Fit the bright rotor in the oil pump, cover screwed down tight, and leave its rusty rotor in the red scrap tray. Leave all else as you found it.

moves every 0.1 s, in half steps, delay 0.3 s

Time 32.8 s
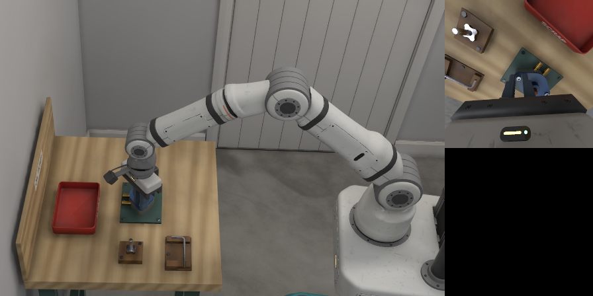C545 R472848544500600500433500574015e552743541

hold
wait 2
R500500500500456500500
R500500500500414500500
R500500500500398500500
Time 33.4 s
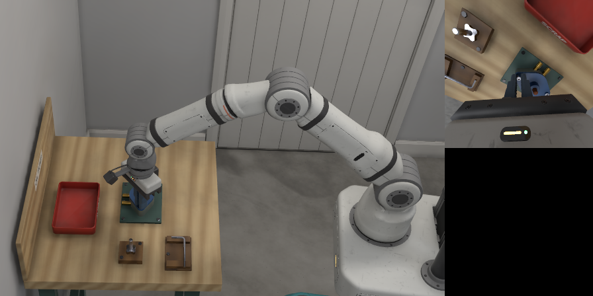C545 R472848544500600500433501574008e552743541

R500500500500396500500
R500500500500394500500
R500500500500396500500
R500500500498396500500
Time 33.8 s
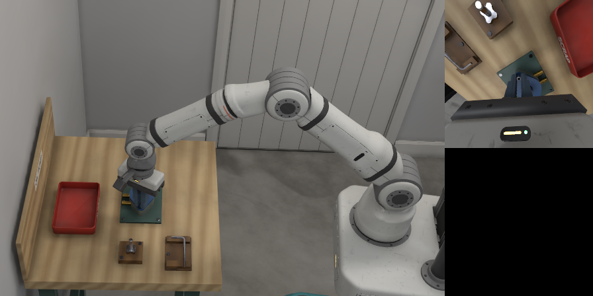C545 R472848544500600500406500533008e552743541

R500500500498396500500
R500500500500396500500
R500500500500394500500
R500500500500394500500
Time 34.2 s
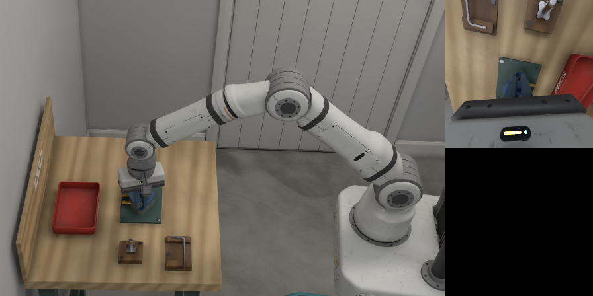C545 R472848544500600500409500458008e552743541

R500500500500396500500
R500500500498396500500
R500500500498396500500
R500500500500396500500
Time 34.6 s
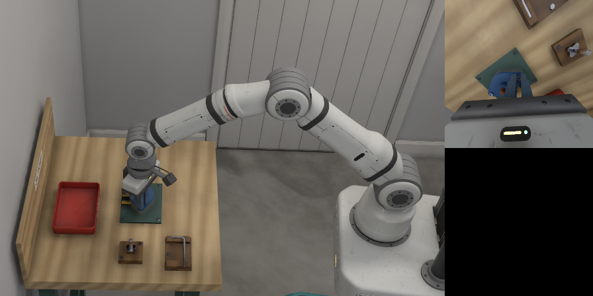C545 R472848544500600500464500407008e553743541

R500500500500394500500
R500500500500394500500
R500500500500396500500
R500500500500396500500
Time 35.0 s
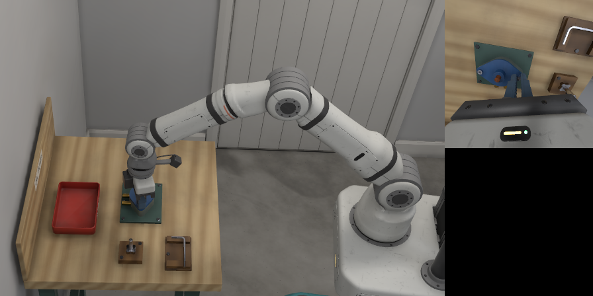C545 R472848544500600500539500408008e553743541

R500500500500396500500
R500500500498394500500
R500500500498396500500
R500500500500400500500
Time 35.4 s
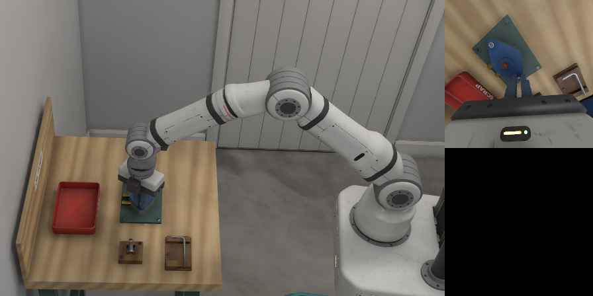C545 R472847544500600500592500461008e553743541

R500500500500402500500
R500500500500404500500
R500498500500406500500
R500498500500406500500
